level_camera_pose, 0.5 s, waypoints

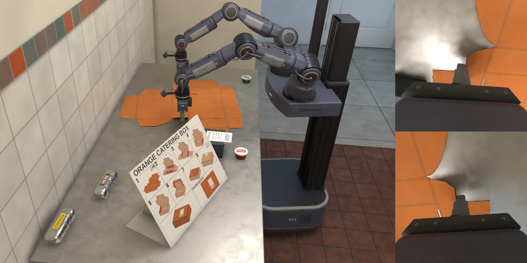R -80 991 2048, 0 100 0, -5 0 100, 0. L -57 993 1611, 0 100 0, -5 0 100, 0. Base. Camera 1046, 1 55 83, 100 -2 0
R480748762500600500495500600000 L486748653500600500495500600000 B500500500

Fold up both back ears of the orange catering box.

R481740749500600500495500600000 L485740666500600500495500600000
